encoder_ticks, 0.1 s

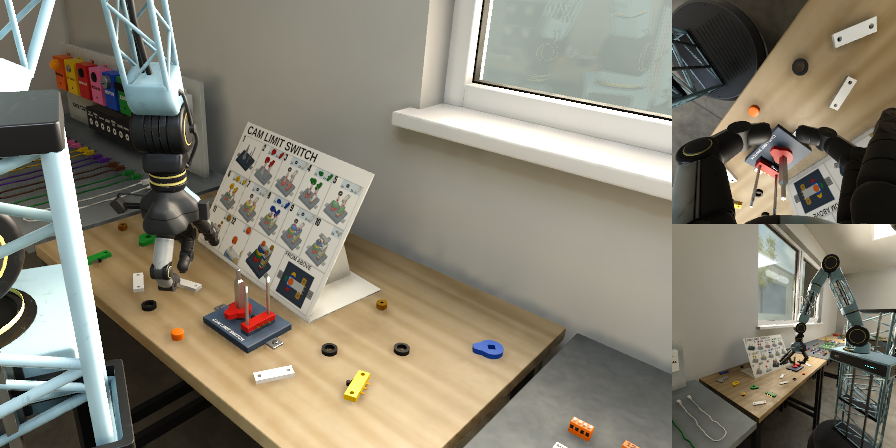R joints 63 21 19 143 -22 17 5, 332 -279 90, 1 -1 -100, 88 -48 1, 29, tips 0 -27 158, 30 123 158, 0 25 160, -30 124 157. Torso joints 550. Camera -610 -166 636, 83 -37 -43, -39 -92 3
2766,2285,2264,3677,1795,2247,2100,29,0,-27,158,30,123,158,0,25,160,-30,124,157,550

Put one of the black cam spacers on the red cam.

2761,2320,2309,3672,1686,2244,1983,29,0,-27,158,30,125,157,0,25,159,-30,124,157,549
